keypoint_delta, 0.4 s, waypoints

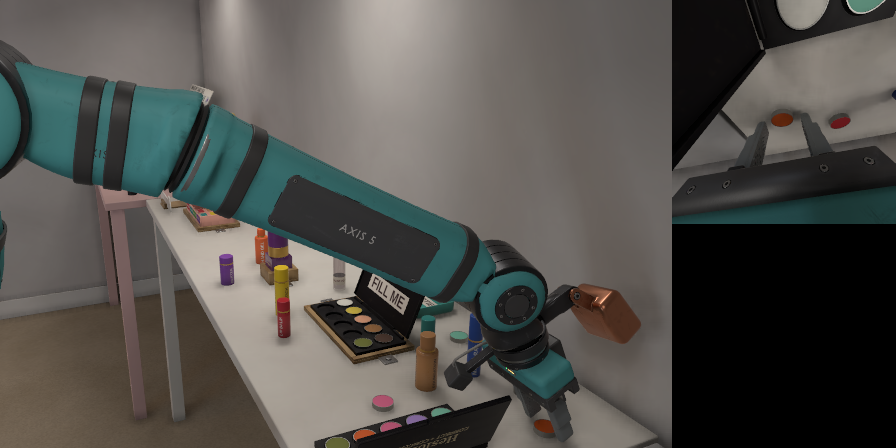R 270 472 673, 39 90 18, -42 0 91, 46. Camera 492, 0 30 95, 100 0 0

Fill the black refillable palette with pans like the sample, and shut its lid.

R500501500492500517508500483
